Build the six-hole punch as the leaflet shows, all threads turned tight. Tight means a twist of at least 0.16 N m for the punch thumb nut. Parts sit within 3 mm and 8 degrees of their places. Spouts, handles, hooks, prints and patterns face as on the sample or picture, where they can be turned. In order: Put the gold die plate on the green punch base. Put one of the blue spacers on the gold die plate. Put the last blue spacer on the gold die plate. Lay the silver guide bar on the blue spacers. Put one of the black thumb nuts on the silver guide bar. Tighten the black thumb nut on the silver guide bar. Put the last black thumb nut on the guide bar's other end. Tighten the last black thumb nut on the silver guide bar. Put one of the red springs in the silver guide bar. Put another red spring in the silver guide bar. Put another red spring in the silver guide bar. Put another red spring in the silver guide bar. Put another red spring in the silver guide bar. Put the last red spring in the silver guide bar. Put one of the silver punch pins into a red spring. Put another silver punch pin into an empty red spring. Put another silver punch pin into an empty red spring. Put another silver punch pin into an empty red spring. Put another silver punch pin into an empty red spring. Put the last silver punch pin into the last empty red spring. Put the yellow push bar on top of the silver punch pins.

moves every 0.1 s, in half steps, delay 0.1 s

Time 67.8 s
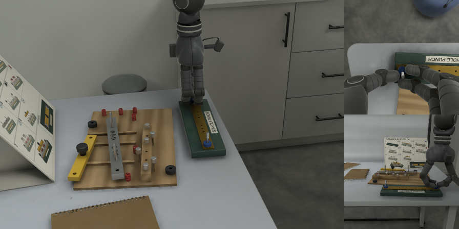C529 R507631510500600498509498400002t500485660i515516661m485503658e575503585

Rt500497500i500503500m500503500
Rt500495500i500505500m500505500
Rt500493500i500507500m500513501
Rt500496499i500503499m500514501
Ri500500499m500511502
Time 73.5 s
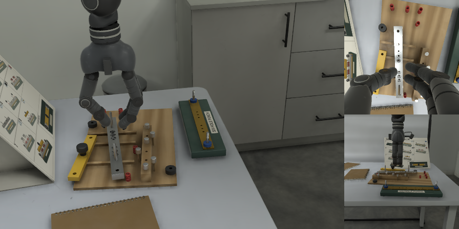C529 R463617462500600501599500514015t500480677i515517678m485517678e551486519

R497524493e485540505
R501514497500500500500e491528504
hold
R501498497
hold
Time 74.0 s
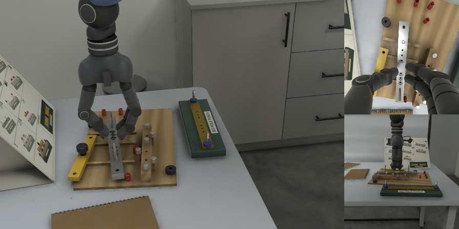C529 R462622461499600500598501519013t500481677i515517678m485517678e549492518

hold
hold
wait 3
R502508499
R502518499
R502522499
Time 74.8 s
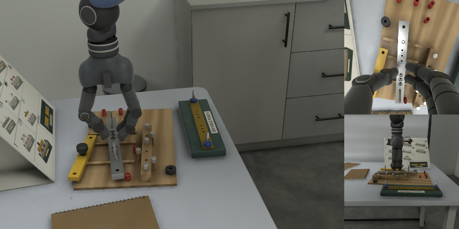C529 R462624461499600501598501519013t500481677i515517678m485517678e548493518

R501516497
R501508497
hold
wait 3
Rt500505500i500496500m500496500
Ri500495500m500495500
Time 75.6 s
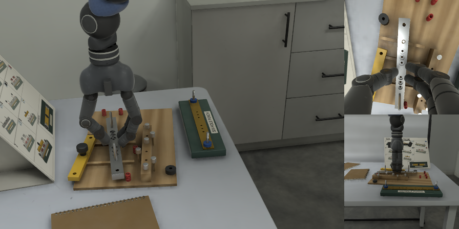C529 R462627461499600500598501519013t500481677i515517678m485517678e547495518

Rt500505500i500495500
Rt500506500i500494500m500495500
Rt500506500i500494500m500495500
R502500499t500503500i500499500m500499500
Rt500508496i500493497m500493497
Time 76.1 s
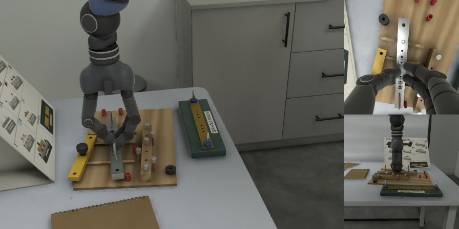C529 R462626461499600501598501519002t500488677i515513679m485513679e548495518

Rt500517491i500486493m500487493
R502498499t500523487i500481491m500481491
R502488499i500481491
R504474500
R512452503
R526438510500502500500
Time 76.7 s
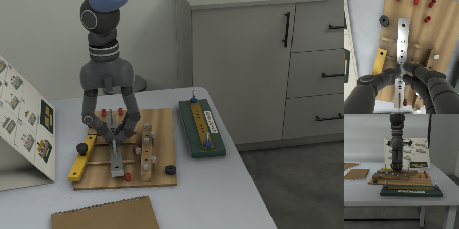C529 R463624461499600501598501519002t500488677i515512679m485513678e548494519

R552438523
R575448536500504500500
R590462543e539458581
R595472545499504498500e538466579
R594476543499504498500e540472579
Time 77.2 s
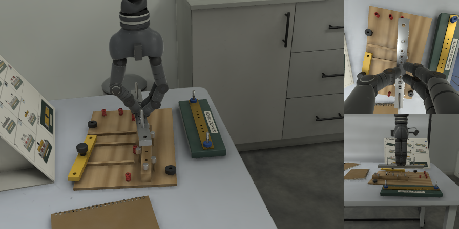C529 R480611469498600500599502516002t500488677i515512679m485513678e557481534

R595478545499504498500e541476576
R595480545501504497500e542478573
R590486543501504497500e538486566
R572506533501504497500e526500552
R551526521e509516535
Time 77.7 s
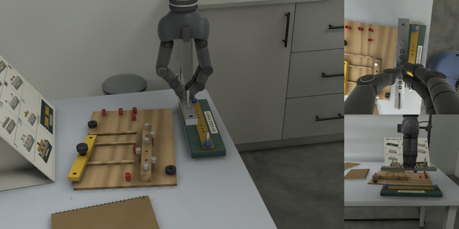C529 R504608481499600500599501512002t500488677i515512679m485513678e569473555

R528532509e497522519
R511524504e494518507
R504510500e495510502
Re496506502
R501496497
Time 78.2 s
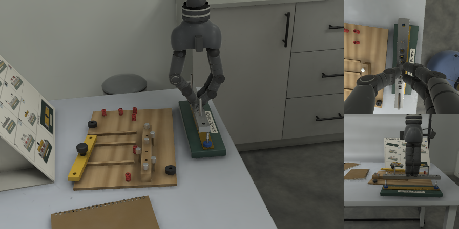C529 R509614483500600500599500511002t500488677i515512679m485513678e570476560

hold
hold
R502496499
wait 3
R503498497
R505498498
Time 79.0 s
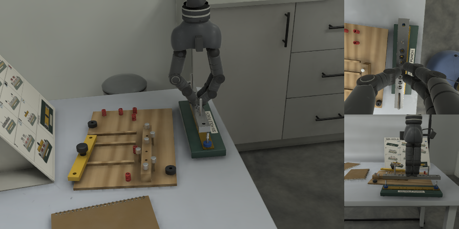C529 R509614483500600500599500511002t500488677i515512679m485513678e570477560

R508500499
R508500499
R508500499
R508498499500502500500
R506498499
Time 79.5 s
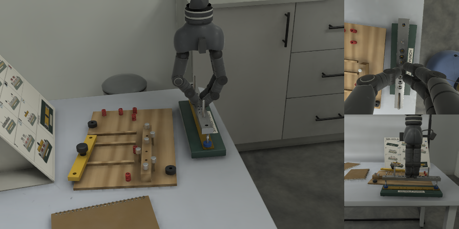C529 R511615483500600500599500511002t500488677i515512679m485513678e570477560

R504498498500500500500
R501502497
R501504497
R500506500
R500506500
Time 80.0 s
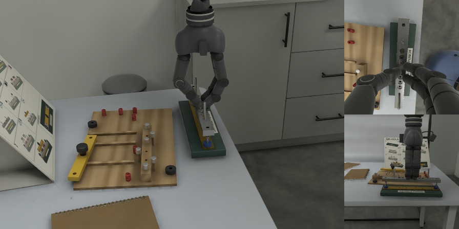C529 R512617483500600500599500511002t500488677i515512679m485513678e570478561

R501506497
R501506497
R501506497
R502508499
R501508497
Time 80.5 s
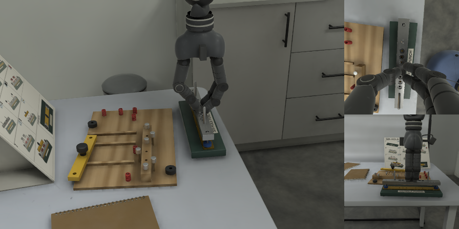C529 R511620483500600500599500511002t500488677i515512679m485513678e569480561

R501506497e495508498
R501506497e497504497
R501506497
R501504497
R502500499
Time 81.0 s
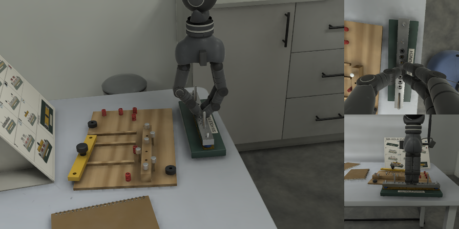C529 R511623483500600500599500511002t500488677i515512679m485513678e568481560

R501496497
R501496497
hold
hold
hold
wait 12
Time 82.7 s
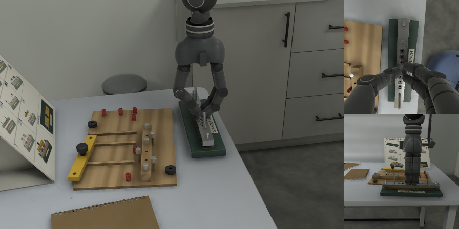C529 R511623483500600500599500511002t500488677i515512679m485513679e567481560

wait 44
R502498499
Rt500518490i500485493m500485493
Rt500505495i500496496m500496496
Rt500492499i500507499m500507499
R501496497t500489500i500510500m500510500
Rt500487501i500511501m500511501
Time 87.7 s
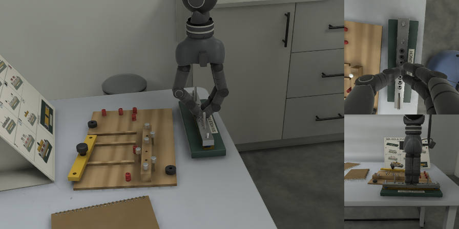C529 R512623483500600500599500511003t500487675i515513677m485513677e567482560

Rt500493501i500506501m500506501
hold
Rt500501500
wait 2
R501488497
R499476498
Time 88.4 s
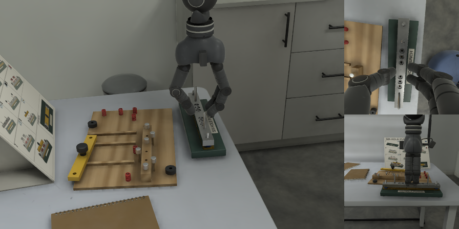C529 R512623483500600500599500511024t500476676i515523678m485523678e568481560

R488458499
R474446501
R444452501
R415474501e481500463
R396494503500498500500e469512450
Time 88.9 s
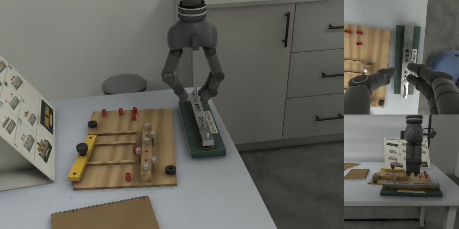C529 R505613484500600500599500511024t500476676i515523678m485523678e569477559

R392502503
R392506504
R392506504
R392506503
R392506503
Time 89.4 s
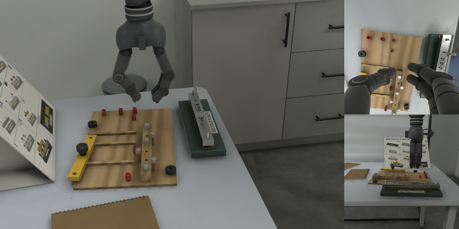C529 R477613486501600500599499512024t500476676i515523678m485523678e560482545

R393510502502498504500e457556434
R396512503e455568430
R416526503e459574437
R440538503e465580456
R466540502e477566478
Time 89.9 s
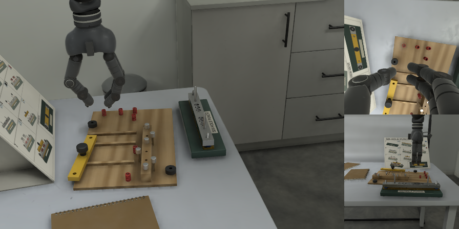C529 R449617487501600500599500513024t500476676i515523678m485523678e549496527

R487534501
R497518499
R501504497
hold
hold
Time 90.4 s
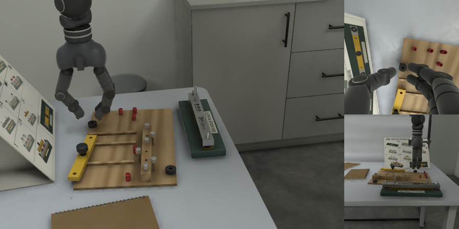C529 R444624487499600500599501513024t500476676i515523678m485523678e546505525

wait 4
R504496498
hold
R502498499
R502498499
R502502499
R502510499
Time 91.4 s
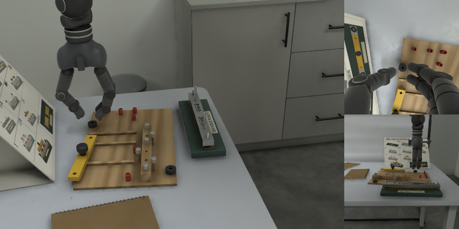C529 R445624487499600500599501513024t500476676i515523678m485523678e546505525

R502518499
R501520497
R503520497
R504516498
R502510499
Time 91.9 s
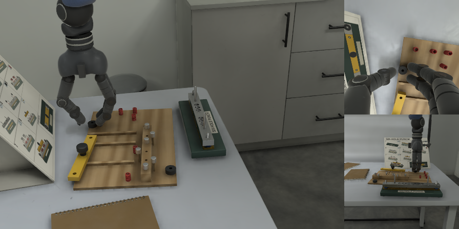C529 R445629487499600500599501513024t500476676i515523678m485523678e545508525

R502504499
hold
hold
Rt500501500i500498500m500498500
Rt500505500i500495500m500495500
Rm500495500
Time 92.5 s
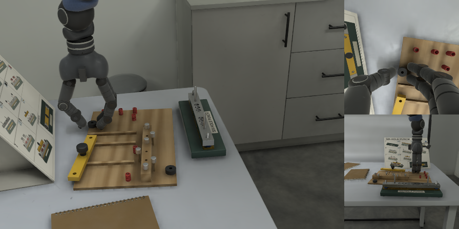C529 R445631487499600500599501513022t500477676i515522678m485522678e545509525

Rt500505500i500495500m500495500
Rt500505500i500495500m500495500
Rt500502500i500495500m500498500
Rt500499500i500494500m500500499
Rt500504498i500497498m500496498
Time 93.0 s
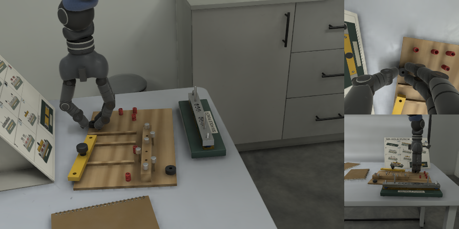C529 R445631487499600500599501513012t500482677i515516679m485517679e545509525

Rt500509496i500495497m500493497
Rt500512496i500495497m500492498
Rt500509497i500496498m500494498
R501488497i500495498
R503474497m500493498
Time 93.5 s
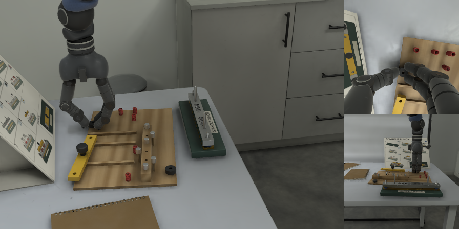C529 R445631487499600500599501513010t500483676i515515678m485516678e545509525

R512456492500498500500i500494498
R526440489500494500500
R551438477500488500500t500508497
R576450464500484500500m500492497
R594464456500482500500t500509496
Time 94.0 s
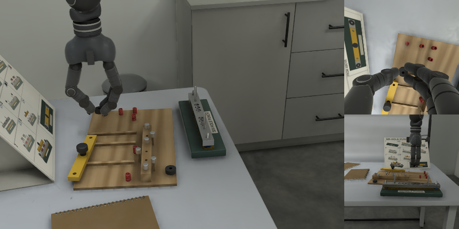C529 R452619484499600500598501519010t500483676i515515678m485516678e548500529

R600474453499480498500t500510496i500493498m500491497
R601478452501480497500t500511496e520464526
R601480452501480497500i500492497e521464521
R601480450499480498500e519468518
R601480452498482496500t500510496
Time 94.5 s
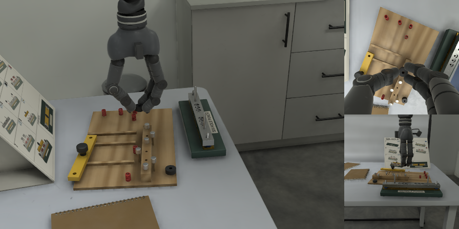C529 R478613471498600501593501536009t500484676i515515678m485516678e556487539

R600478453499482498500
R601480452499480498500
R601484452501480497500
R598490454501482497500e508482499
R580510459499486498500e500496496
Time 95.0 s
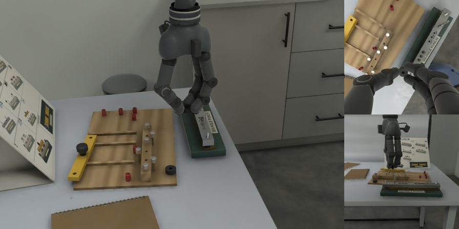C529 R505608459498600501586501552009t500484676i515515678m485516678e561479544

R556534473498490496500
R532542483498494496500
R514536492
R505520496
hold
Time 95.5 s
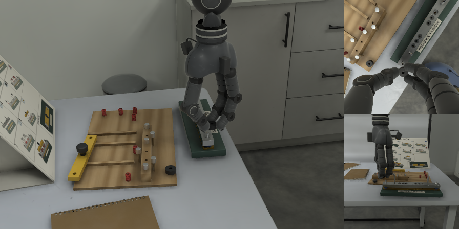C529 R515617454500600500582500557009t500484676i515515678m485516678e559482543

hold
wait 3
R500498500
R497500503
R494502507
R494502507
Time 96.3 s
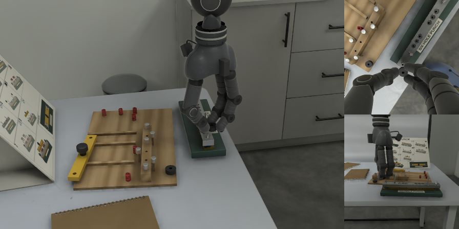C529 R515617455500600500582500557009t500484676i515515678m485516678e559483543

R494500505
R495500504
R497500503
R498500501
R499502498
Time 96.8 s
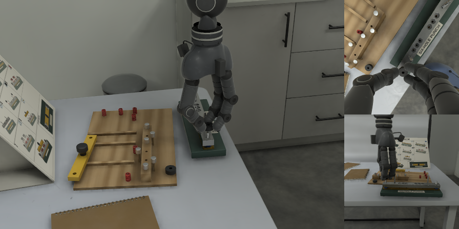C529 R513618457500600500582500557009t500484676i515515678m485516678e559483544

R501506497
R501508497
R501508497
R501508497
R502508499
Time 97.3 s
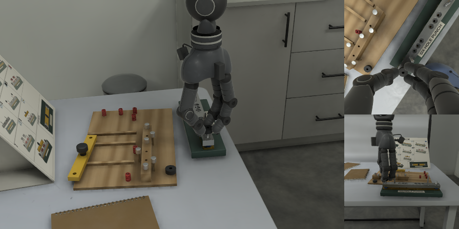C529 R513620457500600500582500557009t500484676i515515678m485516678e558485544

R502506499
hold
hold
R500500500502540499500
R501500502502582499500e492528512
